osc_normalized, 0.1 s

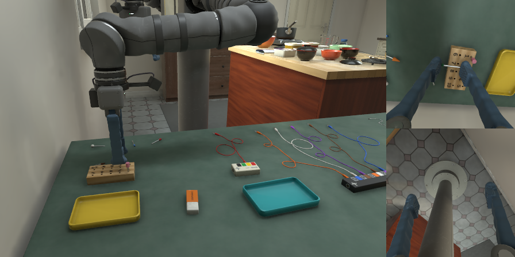R 290 178 211, 0 0 -100, 78 -62 0, 124. L 432 577 48, 1 4 -100, 20 98 4, 35. Camera 486 1138 336, -36 -85 -39, -92 39 1

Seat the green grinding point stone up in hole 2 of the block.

[0.000, 0.000, 0.000, 0.000, 0.000, 0.000, -1.00, 0.000, 0.001, -0.025, 0.000, 0.000, 0.000, 0.45]
